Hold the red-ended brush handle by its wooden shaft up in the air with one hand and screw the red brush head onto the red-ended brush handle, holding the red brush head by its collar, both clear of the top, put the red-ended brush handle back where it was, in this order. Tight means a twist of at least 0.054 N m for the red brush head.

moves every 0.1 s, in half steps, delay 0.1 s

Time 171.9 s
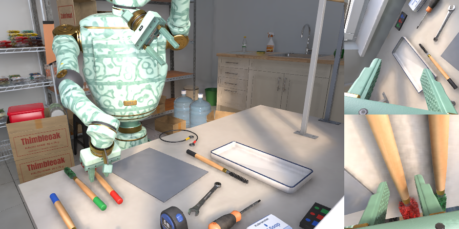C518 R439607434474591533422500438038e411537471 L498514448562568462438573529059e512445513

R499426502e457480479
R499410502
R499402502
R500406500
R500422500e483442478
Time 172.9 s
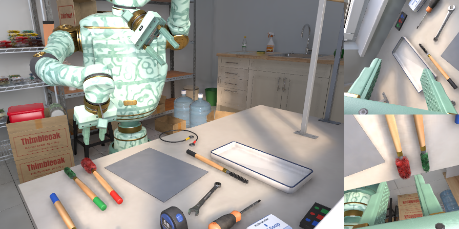C518 R439576434475591532422500438038e397522462 L498514448562568462438573529059e512445513

hold
hold
hold
hold
hold
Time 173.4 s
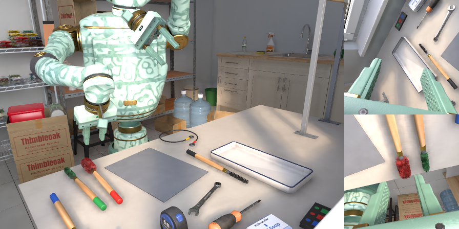C518 R439576434475591532422500438038e397522462 L498514448562568462438573529059e512445513

hold
hold
hold
hold
hold
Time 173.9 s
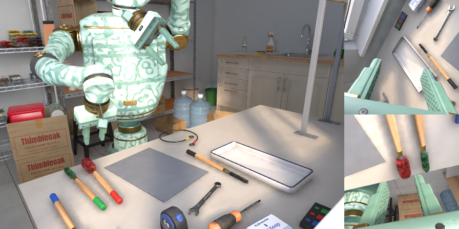C518 R439576434475591532422500438038e397522462 L498514448562568462438573529059e512445513

done
